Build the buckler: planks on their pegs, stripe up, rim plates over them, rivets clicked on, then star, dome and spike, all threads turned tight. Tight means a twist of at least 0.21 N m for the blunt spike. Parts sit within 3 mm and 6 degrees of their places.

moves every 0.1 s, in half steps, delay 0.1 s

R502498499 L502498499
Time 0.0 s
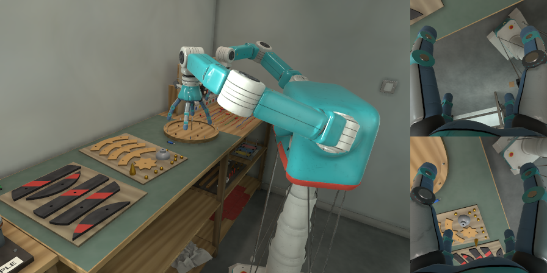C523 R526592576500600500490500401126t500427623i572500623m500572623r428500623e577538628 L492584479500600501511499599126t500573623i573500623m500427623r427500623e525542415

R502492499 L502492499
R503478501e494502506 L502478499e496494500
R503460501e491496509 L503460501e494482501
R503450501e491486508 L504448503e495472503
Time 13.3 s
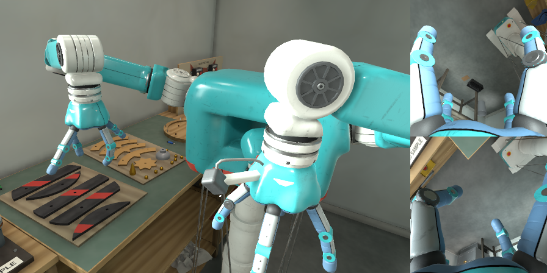C523 R446574385500600500591500458061t500463623i597500608m500537623r403500608e408533444 L527565322499600500409499542126t500573623i573500623m500427623r427500623e596529329

B451498486
L500498500 B460498486
B474498488
hold
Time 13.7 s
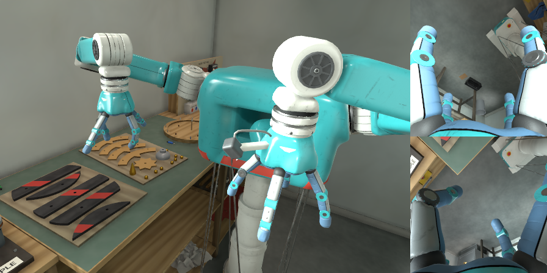C523 R453573405500600500590500456061t500463623i597500608m500537623r403500608e417533465 L533565341499600500410499544126t500573623i573500623m500427623r427500623e602529347

hold
hold
hold
hold
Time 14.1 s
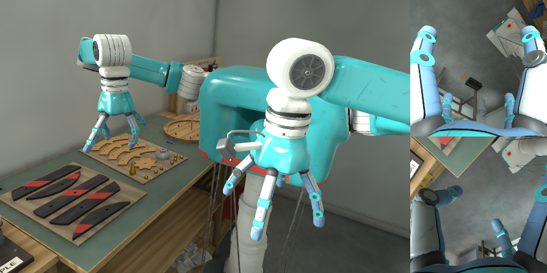C523 R452574406500600501589500455061t500463623i597500608m500537623r403500608e418533470 L530566340500600500411499546126t500573623i573500623m500427623r427500623e602529349

R504494509
hold
hold
hold
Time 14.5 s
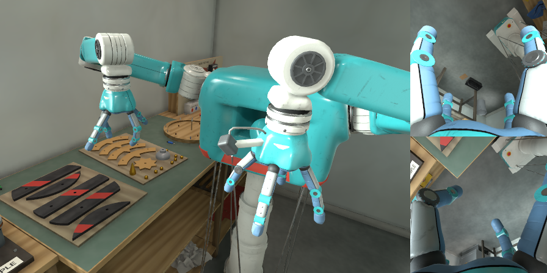C523 R452574407500600500589500455061t500463623i597500608m500537623r403500608e418533470 L531566341499600500411499546126t500573623i573500623m500427623r427500623e602529348

hold
B500500500 E498500
E484501
E460501
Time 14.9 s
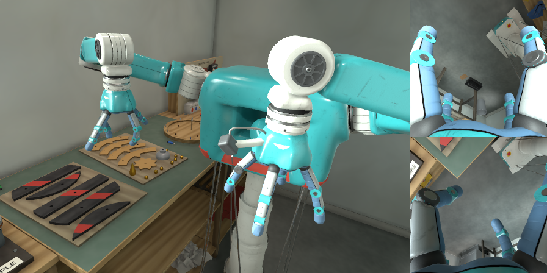C523 R452574407500600500589500455061t500463623i597500608m500537623r403500608e418533470 L531565341499600500411499546126t500573623i573500623m500427623r427500623e601529348

E429502
E398503
E371504
E352505
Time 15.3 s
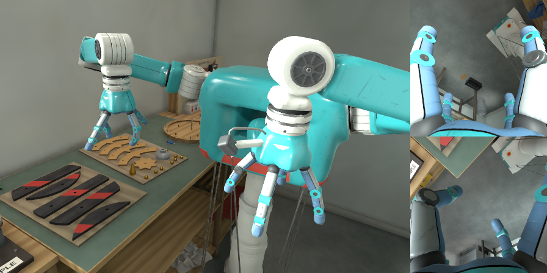C523 R452574407500600500589500455061t500463623i597500608m500537623r403500608e418533470 L531565341499600500411499546126t500573623i573500623m500427623r427500623e601529348

E341505
E338506
E345505
E359505
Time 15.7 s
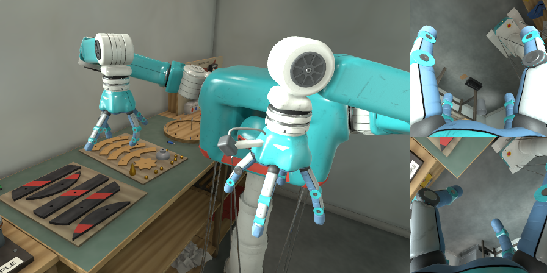C523 R452574407500600500589500455061t500463623i597500608m500537623r403500608e418533470 L531565341499600500411499546126t500573623i573500623m500427623r427500623e601529348

E383504
E412503
E445502
hold
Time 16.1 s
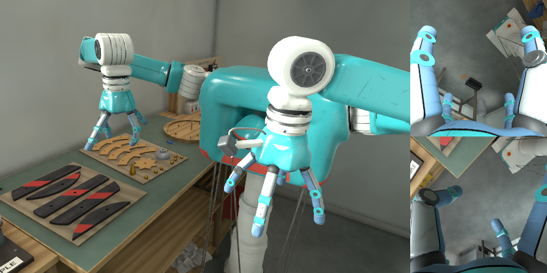C523 R452574407500600500589500455061t500463623i597500608m500537623r403500608e418533470 L531565341499600500411499546126t500573623i573500623m500427623r427500623e601529348

hold
hold
hold
hold
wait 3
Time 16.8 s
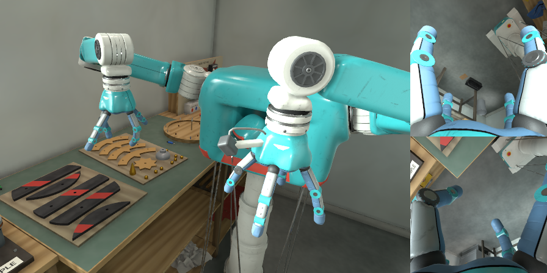C523 R452574407500600500589500455061t500463623i597500608m500537623r403500608e418533470 L531565341499600500411499546126t500573623i573500623m500427623r427500623e601529348

R500502500
R496510499500498500500
R495518496498496499500e494524498
R493524496498496499500e492534498
R489532495499496498500e492540500
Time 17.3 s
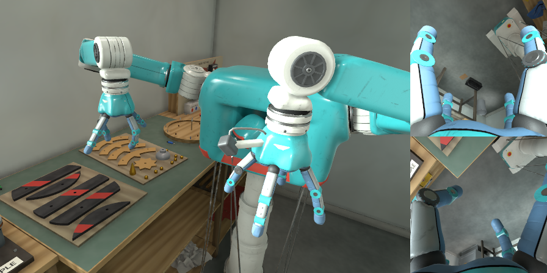C523 R452576406500600500590500456061t500463623i597500608m500537623r403500608e418535470 L531565341499600500411499546126t500573623i573500623m500427623r427500623e602529348

R487538494499494498500e494542498
R487546494498494499500e494548500
R485550495496494499500e492560506
R482554499497496497500e493564510
